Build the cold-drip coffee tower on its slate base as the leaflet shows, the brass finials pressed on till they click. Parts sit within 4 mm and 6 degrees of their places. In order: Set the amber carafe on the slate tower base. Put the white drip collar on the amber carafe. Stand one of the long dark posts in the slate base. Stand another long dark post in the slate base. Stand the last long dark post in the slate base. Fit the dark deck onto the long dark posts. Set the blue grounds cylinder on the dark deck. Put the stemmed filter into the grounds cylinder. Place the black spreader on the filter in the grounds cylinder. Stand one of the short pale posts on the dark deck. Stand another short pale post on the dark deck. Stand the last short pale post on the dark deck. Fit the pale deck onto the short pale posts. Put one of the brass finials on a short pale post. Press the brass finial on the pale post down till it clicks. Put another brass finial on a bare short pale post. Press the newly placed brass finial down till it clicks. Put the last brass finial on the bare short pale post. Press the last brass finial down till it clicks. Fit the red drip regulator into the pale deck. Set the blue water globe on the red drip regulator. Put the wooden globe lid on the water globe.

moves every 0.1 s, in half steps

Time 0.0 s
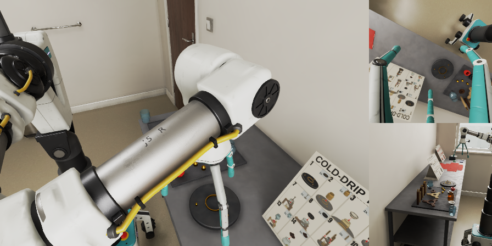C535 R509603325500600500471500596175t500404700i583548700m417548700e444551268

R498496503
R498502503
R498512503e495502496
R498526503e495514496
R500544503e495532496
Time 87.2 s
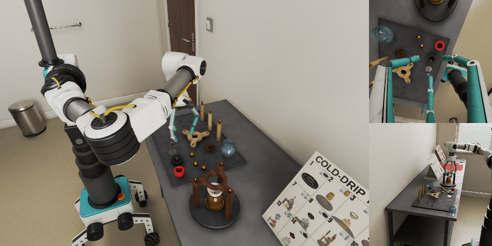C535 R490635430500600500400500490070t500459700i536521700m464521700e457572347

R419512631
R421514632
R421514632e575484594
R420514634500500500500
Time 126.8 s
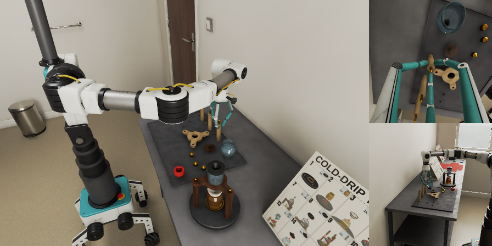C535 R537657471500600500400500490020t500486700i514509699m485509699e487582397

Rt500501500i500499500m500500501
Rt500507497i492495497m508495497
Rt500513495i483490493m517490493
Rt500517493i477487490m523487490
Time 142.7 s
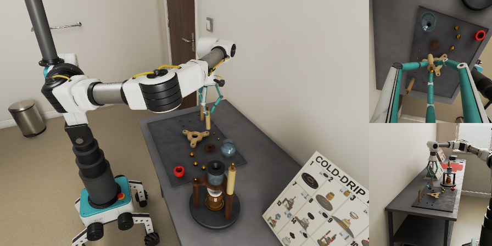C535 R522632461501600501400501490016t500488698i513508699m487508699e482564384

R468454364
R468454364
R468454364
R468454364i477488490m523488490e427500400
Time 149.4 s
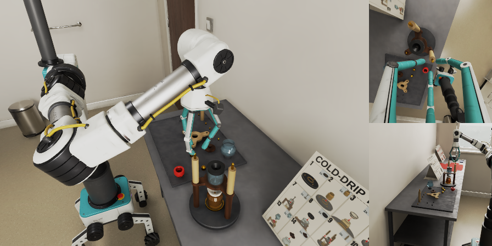C535 R505607376496600499401496490035t500476699i520512699m479512699e439570334

R509476617e541432535
R509498635e551442542
R512514645e554446548
R512522648
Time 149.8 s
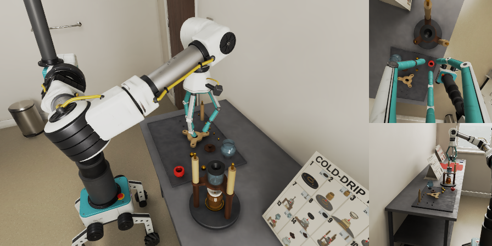C535 R507605395496600499401496490035t500476699i520512699m479512699e446560340

R512526648501500498500
R511526650
R511526650503500497500
R511526650e564464577
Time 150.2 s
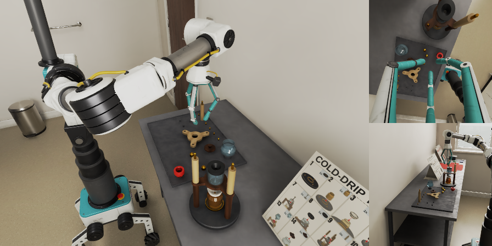C535 R509609418497600498401496490035t500476699i520512699m479512699e456552351

R512528648e563464584
R512528648
R512528648
R511526650503500497500
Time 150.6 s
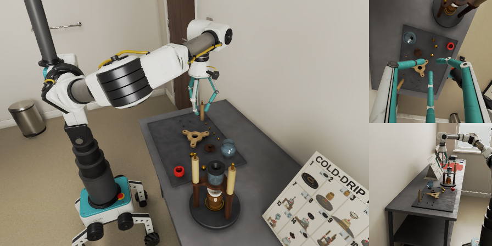C535 R511614440497600499401497490035t500476699i520512699m479512699e467546366

R511526650
R512526648e554488613
R512526648
R512528648
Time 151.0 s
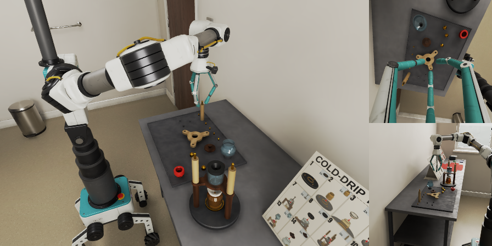C535 R513618460498600499401498490035t500476699i520512699m479512699e476544384

R512528648
R511528650503500497500
R511528650
R512528648
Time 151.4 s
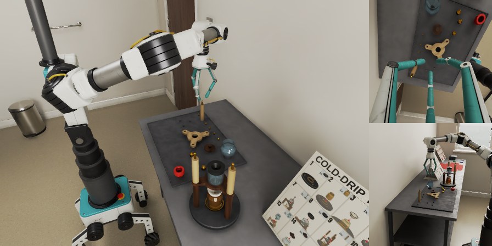C535 R516622483498600499400498490035t500476699i520512699m479512699e482545404

R512528648e517518639
R512538645500500497500e510526638
R510548638
R508562616
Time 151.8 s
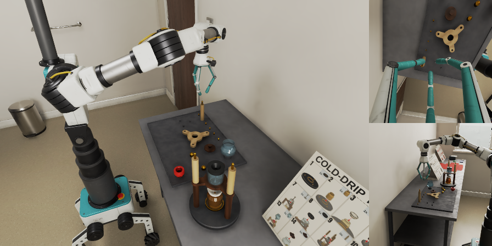C535 R518629508499600499400499490035t500476699i520512699m479512699e484548426

R507572589
R504568555503500497500
R500556528
R498538512
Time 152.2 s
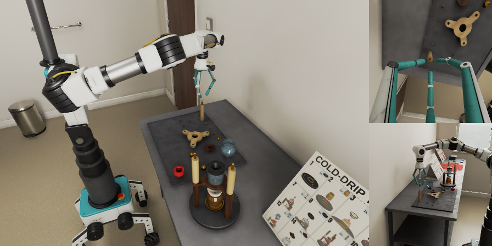C535 R519638519499600499400499490035t500476699i520512699m479512699e484555438

R497524503
hold
hold
hold
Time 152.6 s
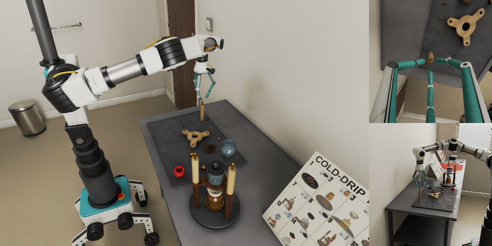C535 R519642520500600500400500490035t500476699i520512699m479512699e485556438

hold
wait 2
R497514500
R496534499
R496556499
